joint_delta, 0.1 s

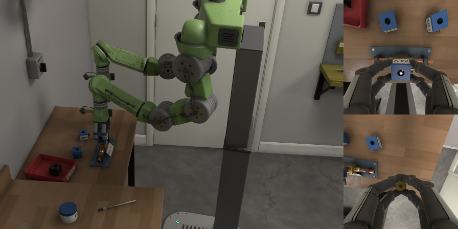R joints -12 -3 71 41 126 141 -152, 533 -105 154, 0 0 -100, 34 -94 0, 0, tips 18 -4 145, 18 4 145, -18 6 147, -18 -5 147. L joints -14 -16 63 61 127 139 -121, 473 103 96, 0 0 -100, 15 -99 0, 35, tips 18 26 146, 18 -25 146, -18 -25 146, -18 26 146. Torso joints 801. Base. Camera -89 1535 1164, 15 -83 -53, -98 -20 4

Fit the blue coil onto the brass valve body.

R500499501500500500500500t500504498i500494497m500490495r500511495 L499500483508512482513485t500485495i500522492m500520493r500479493 B500500500
